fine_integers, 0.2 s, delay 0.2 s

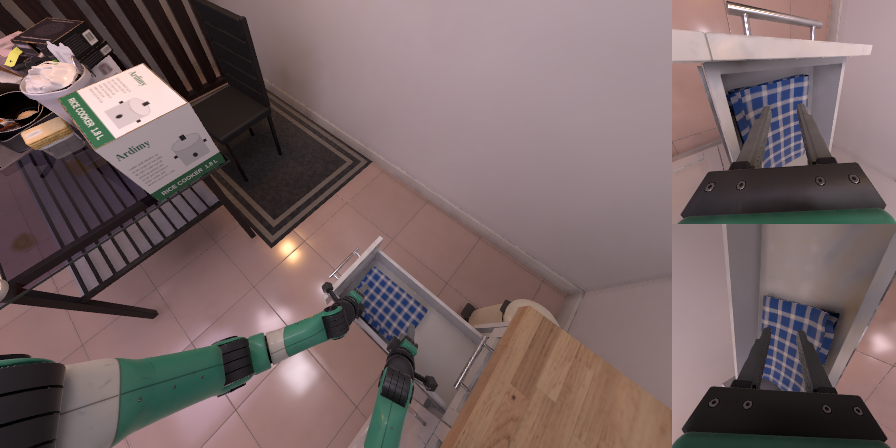R 416 -110 709, 61 3 -80, -79 -4 -61, 37. L 413 78 708, 58 3 -81, 81 4 58, 37. Base. Camera 246 43 1503, 33 31 -89, 68 -73 0
41577,-10952,70862,-18847,18004,-6094,3658,41266,7775,70848,18244,19128,6140,3691,0,0,0

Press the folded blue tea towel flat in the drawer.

42099,-10942,72383,-18552,17717,-6478,3658,41732,7789,72283,17934,18766,6692,3691,11,0,1
